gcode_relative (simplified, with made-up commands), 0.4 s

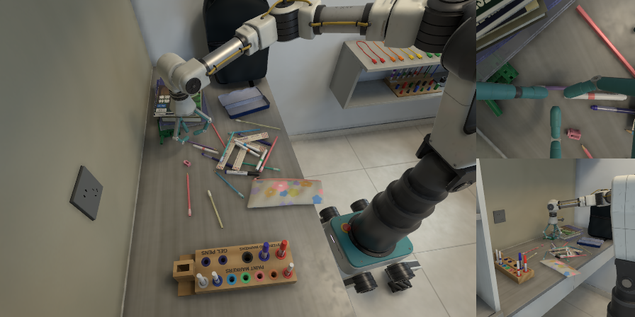R 673 -404 21, 1 -1 -100, -42 91 -1, 25, tips 0 -18 167, 16 10 167, -16 9 168. Base. Camera 621 250 697, -12 -60 -79, -97 23 -3

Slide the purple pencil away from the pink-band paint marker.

G91 G1 X-0.2 Y0.2 Z-26.2 A0.2 B0.5 C0.0 S24.4
